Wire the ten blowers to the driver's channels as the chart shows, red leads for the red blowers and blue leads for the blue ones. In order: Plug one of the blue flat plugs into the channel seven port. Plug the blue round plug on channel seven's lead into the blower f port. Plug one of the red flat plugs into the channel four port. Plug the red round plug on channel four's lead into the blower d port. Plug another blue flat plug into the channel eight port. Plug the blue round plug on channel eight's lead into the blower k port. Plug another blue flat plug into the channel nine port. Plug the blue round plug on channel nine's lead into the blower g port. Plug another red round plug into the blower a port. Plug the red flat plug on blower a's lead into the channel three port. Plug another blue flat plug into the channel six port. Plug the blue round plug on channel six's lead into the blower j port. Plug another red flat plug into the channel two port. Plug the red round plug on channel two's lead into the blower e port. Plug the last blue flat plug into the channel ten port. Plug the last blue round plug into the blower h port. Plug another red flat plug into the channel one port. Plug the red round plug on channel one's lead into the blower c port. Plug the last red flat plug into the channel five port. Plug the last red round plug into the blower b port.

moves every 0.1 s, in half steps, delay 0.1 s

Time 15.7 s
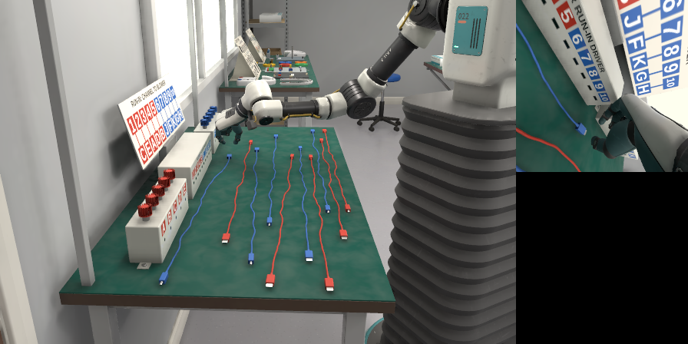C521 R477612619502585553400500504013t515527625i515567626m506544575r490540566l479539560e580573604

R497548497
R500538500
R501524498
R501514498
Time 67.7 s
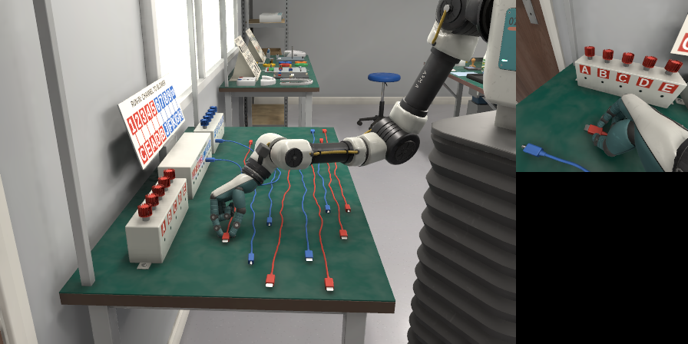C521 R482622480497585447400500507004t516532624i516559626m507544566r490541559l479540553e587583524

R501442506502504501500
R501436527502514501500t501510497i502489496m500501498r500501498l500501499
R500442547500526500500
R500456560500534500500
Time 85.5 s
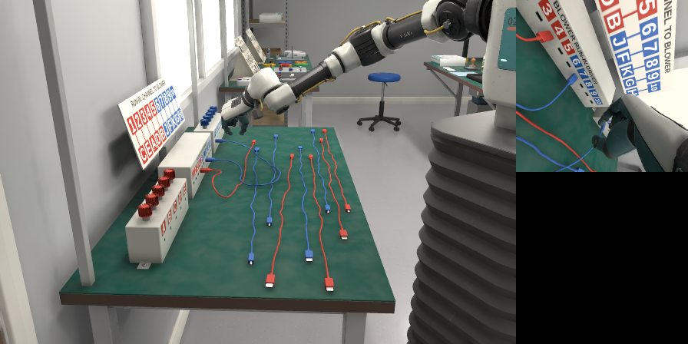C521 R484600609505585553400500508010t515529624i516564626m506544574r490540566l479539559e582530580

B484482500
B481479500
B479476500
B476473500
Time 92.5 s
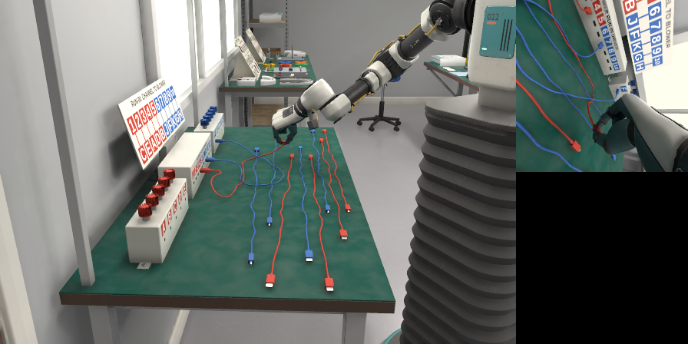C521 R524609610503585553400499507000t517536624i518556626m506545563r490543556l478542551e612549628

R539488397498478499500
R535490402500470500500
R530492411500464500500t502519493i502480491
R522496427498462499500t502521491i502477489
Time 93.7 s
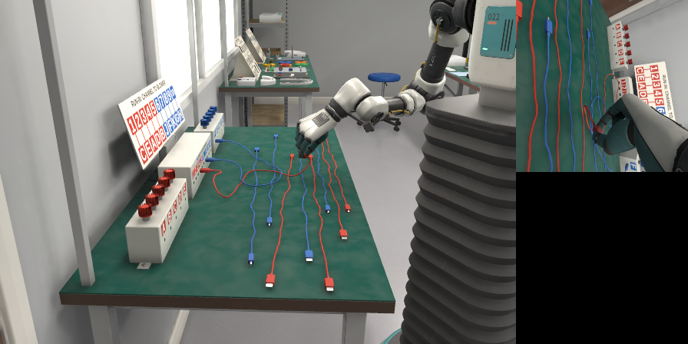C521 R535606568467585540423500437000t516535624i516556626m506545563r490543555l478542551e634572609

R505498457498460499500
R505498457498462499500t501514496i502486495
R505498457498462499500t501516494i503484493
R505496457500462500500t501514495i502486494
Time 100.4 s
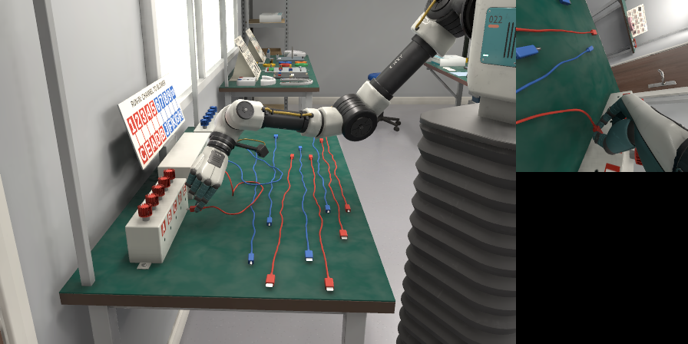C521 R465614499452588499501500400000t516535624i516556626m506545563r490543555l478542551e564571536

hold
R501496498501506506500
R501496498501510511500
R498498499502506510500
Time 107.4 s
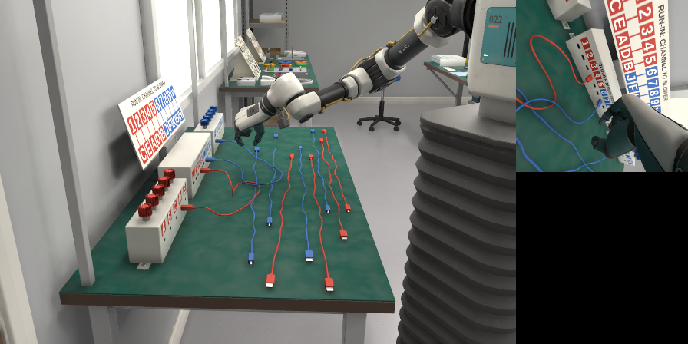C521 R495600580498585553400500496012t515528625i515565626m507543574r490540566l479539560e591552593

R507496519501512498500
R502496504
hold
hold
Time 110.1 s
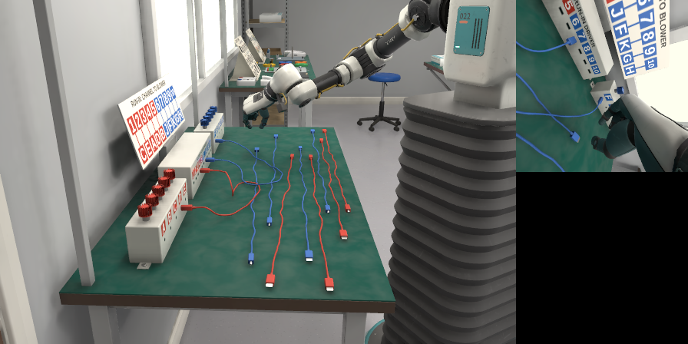C521 R500600629502585553400500503012t515528625i515565626m507543574r490540566l479539560e594548639

B490483500
B493488500
B496494500
hold
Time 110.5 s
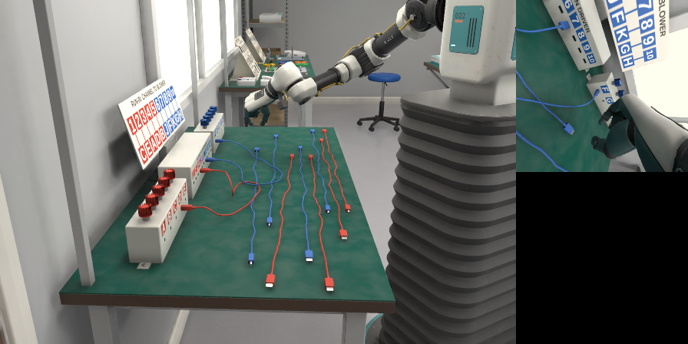C521 R501600637502585553400500503012t515528625i515565626m507543574r490540566l479539560e595548648

hold
hold
hold
hold
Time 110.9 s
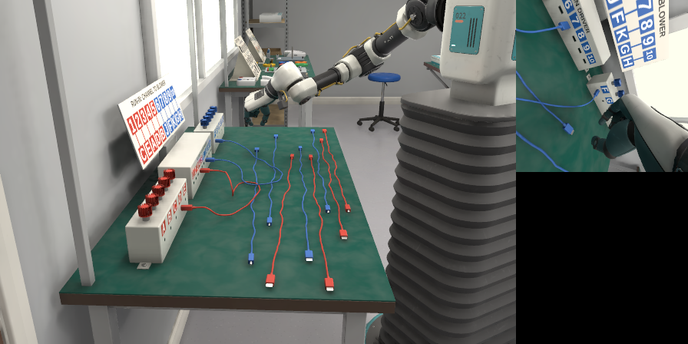C521 R501599636502585553400500503012t515528625i515565626m507543574r490540566l479539560e595548648

hold
hold
hold
R500500497
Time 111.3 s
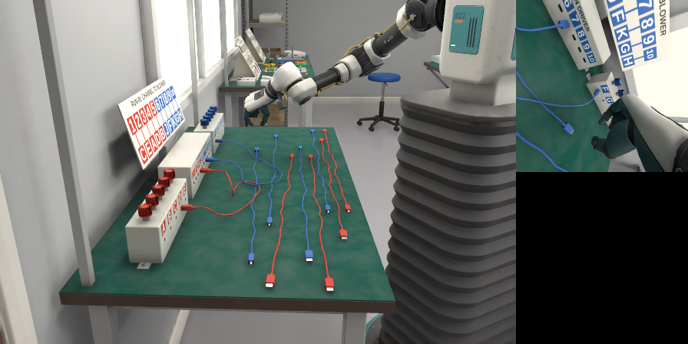C521 R501600637502585553400500503012t515528625i515565626m507543574r490540566l479539560e595548648

R501514498
R500532500
R500548500500498500500
R498556499
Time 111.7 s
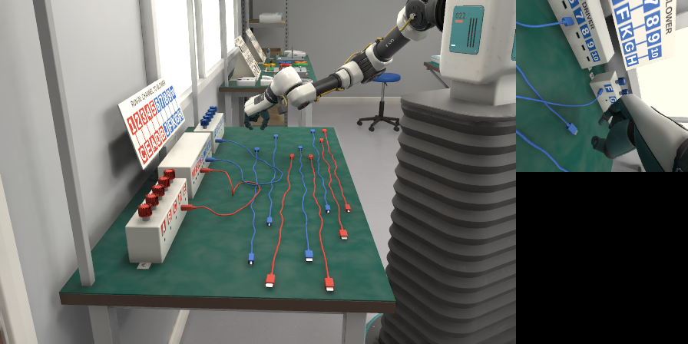C521 R500605637502585553400501503012t515528625i515565626m507543574r490540566l479539560e597553645

R501560498
R501558498502498501500
R500550500
R500540500
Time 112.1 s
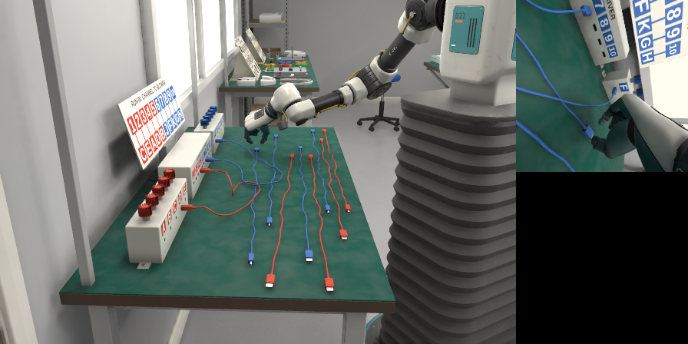C521 R500618637501585553400500502012t515528625i515565626m507543574r490540566l479539560e600565637

R501526498
R501514498
R501504498
hold
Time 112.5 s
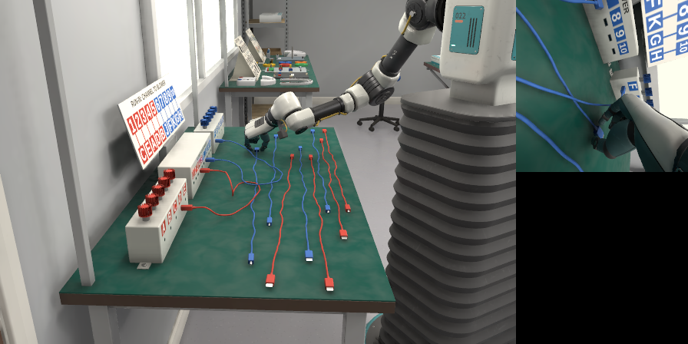C521 R500623637501584554400500502012t515527625i515565626m507543574r490540566l479539560e601569632

hold
Rt501506500i501494500
hold
Rt500506500i501493500
Rt500506500i501492500
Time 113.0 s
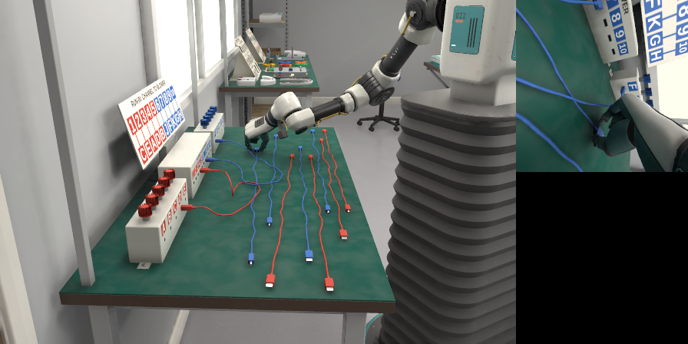C521 R500623637501584554400500501007t515532625i515563626m507543574r490540566l479539560e601569632

Rt500505500i501491499
Rt500502499i501494498
R503502500498500499500t501507497i502490496m500500499l500500499
Rt501513495i502485494m500500497r500500497l501500497
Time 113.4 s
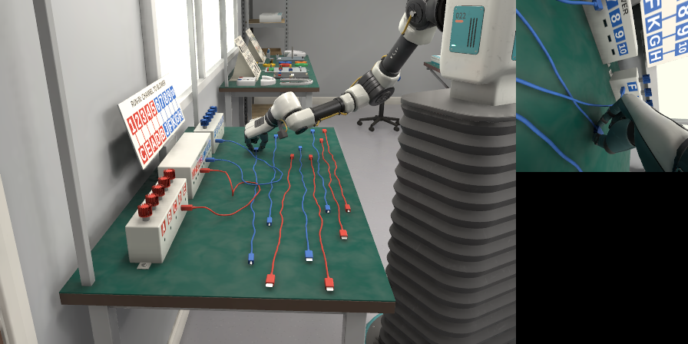C521 R500623637500585553400500501004t515533625i515561627m507543574r490540566l479539560e601569632

Rt502516495i503482494
Rt501514495m500500497r500500497l501501497
Rm500500497r500500497l501501497
Rm500500497r500500497
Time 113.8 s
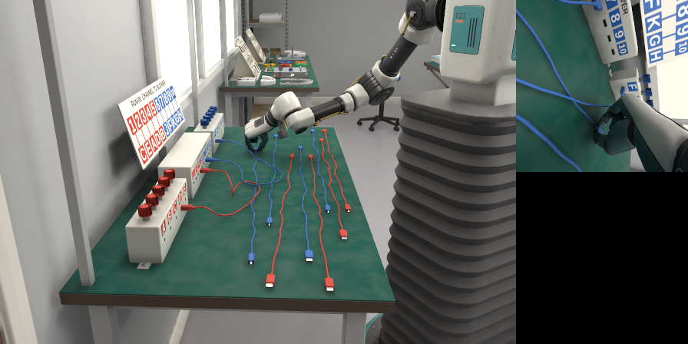C521 R500623637500585553400500501002t515535624i515561626m507544571r490540563l479539556e601569632

Rt502513496m500500497r500500497l500500498
R503500500t502516495i504479492m500500497r500500497l500500498
R503492500t503520493i505475490m500500497l500500498
R504480498t503521492i505474489m500500497r500501498l500501498
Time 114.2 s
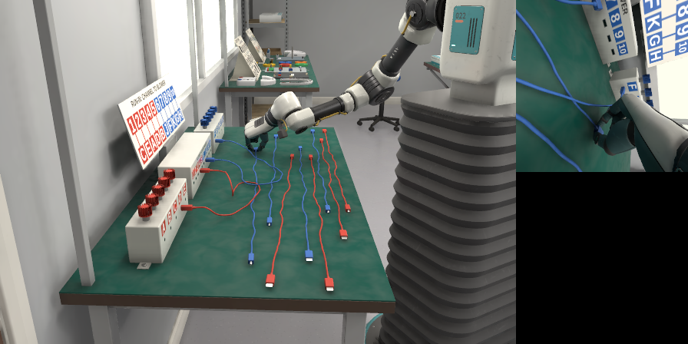C521 R500623637500585553400500501002t515535624i516560626m507544567r491540559l479540553e601569632

R500460497t502519493i504479491m500500497
R498444493500496500500t501513496i502486495r499501499
R494438485502484501500t501511497i502488496m500501498r499501499l500501499
R491440474502474501500
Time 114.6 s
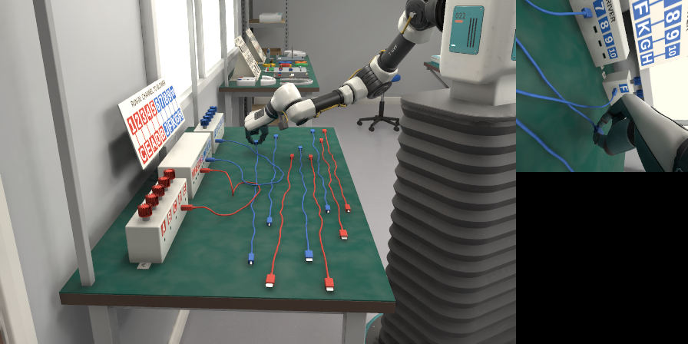C521 R500615636499585553400500499003t515534624i516559626m507544564r490541557l479541552e600565637

R487454466500468500500r500501499
R485472464500464500500r500502499
R485484464499462502500
R485490464499464502500
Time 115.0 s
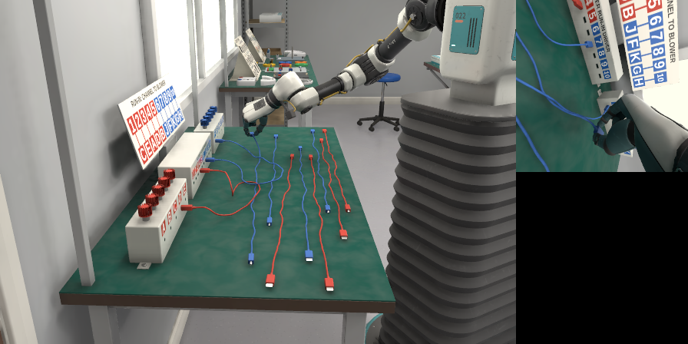C521 R497607630486584552403499475004t515533625i516559626m507545563r490542556l478541551e599555645

R484492463499464502500
R484496466500462500500
R484496466500462500500
R484496466499464502500t502513496i502487496
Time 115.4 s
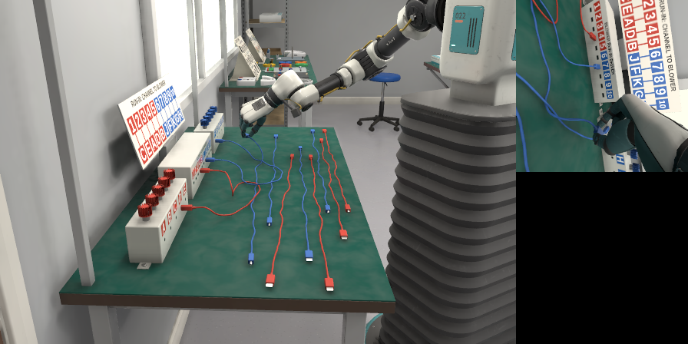C521 R493606623472584546414499449004t515533625i516559626m507545563r490543556l478541551e598551647

R484496466499464502500t502512496i502488496
R486498467499464502500t502513496i502487496
R484498466499464502500
R484496466499464502500
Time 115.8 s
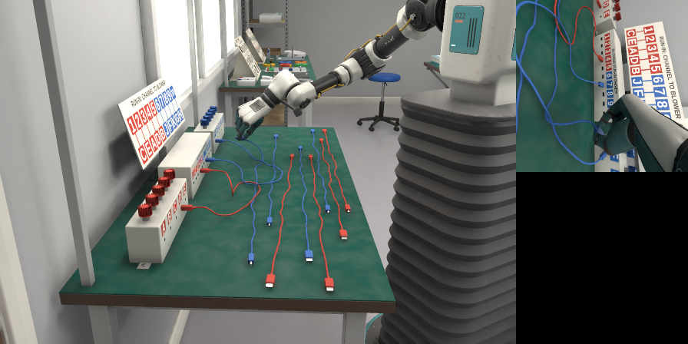C521 R489606615460584536431498428003t515534624i516559626m507545563r490543556l478541551e596550647

R484496466500464500500t502515495i503485495
R484496466500462500500t502518494i503482493
R486498467499462502500t502515495i502485494
R484498469499464502500t502517494i502483493
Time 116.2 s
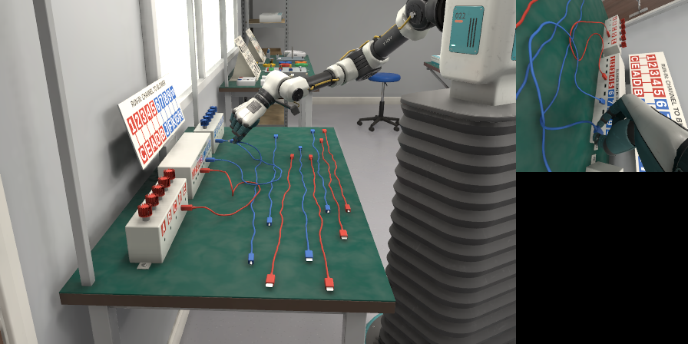C521 R485606608451584523452497412003t515534624i516559626m507545563r490543556l478541551e593551645

R482500469500464500500t502520493i503481493
R480502468500462500500t502513496i502488496
R477506468499462502500t502515495i502485495
R474510468497464500500t502517494i503483494
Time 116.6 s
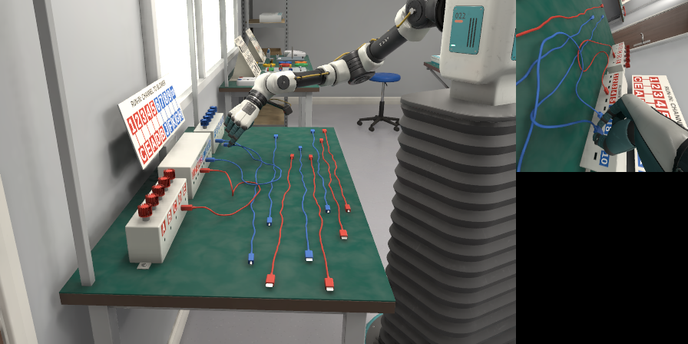C521 R480607601446584509478496403003t515534624i516559626m507545563r490543556l478541551e587554641

R471520476498472499500t503520493i504480493
R469528482500480500500t502517494i503482494
R475528489t502511497i501488496
R485520496
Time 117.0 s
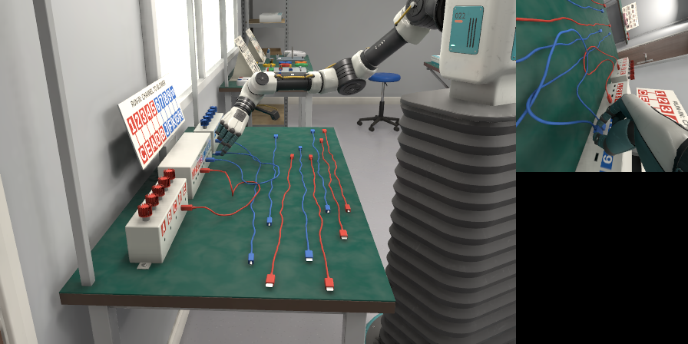C521 R473612596446584498496495400003t515534624i517559626m507545563r490543556l478541551e578560629

R494508501
R502500501500500500500
R503496500
hold
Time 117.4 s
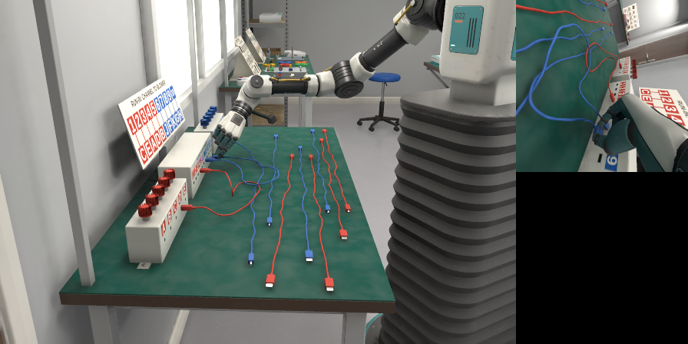C521 R472614596446584498496495400004t515533625i516559626m507545563r490543556l478541551e575561624

hold
hold
R503494500
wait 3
R501496498502500501500
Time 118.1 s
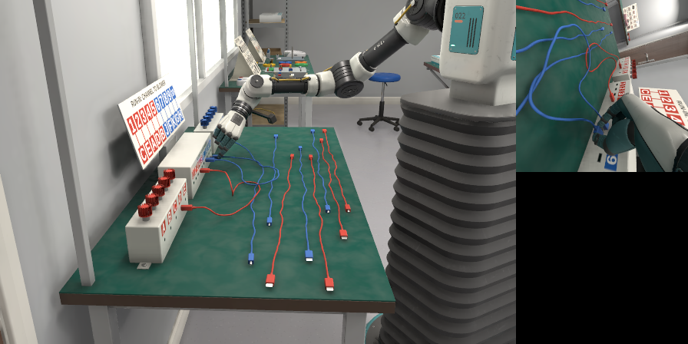C521 R472614596446584498496495400004t515533625i516559626m507545563r490543556l478541551e575561624

R498494499504502501500
R497496497504502501500
R495496496
R494496498
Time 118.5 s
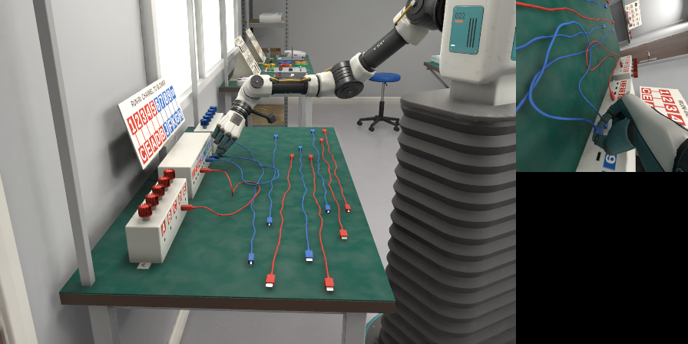C521 R471614596445584500495497400004t516533625i516559626m507545563r490543556l478541551e575561624

R493496499
R494496501503498500500
R493494499506496499500
hold
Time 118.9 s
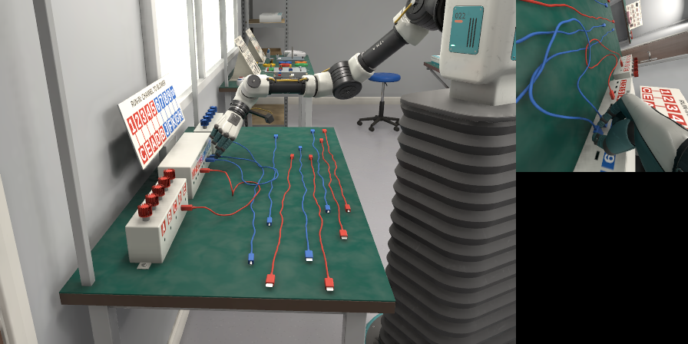C521 R469614596445584501496498400004t516533625i516559626m507545563r490543556l478541551e573561622

Rt501515495i502487496
Rt501518494i503485495
Rt501520493i503482493
R500496500502500501500t501524491i504477490
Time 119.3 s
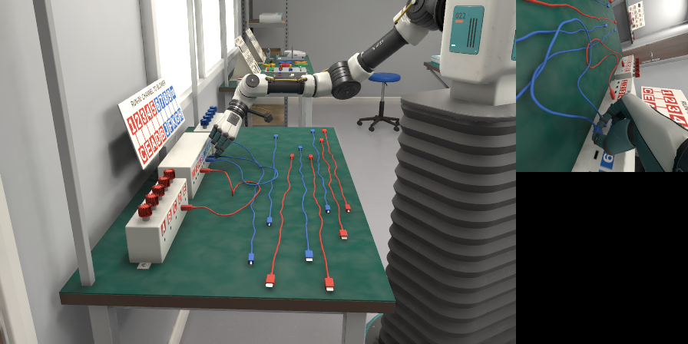C521 R469614596446584501497499400003t517534624i516559626m507545563r490543556l478541551e572561621

R497496500504496501500t503531485i506468484
R494496501506494499500t503532485
R490496502506494499500
R487496503504494501500
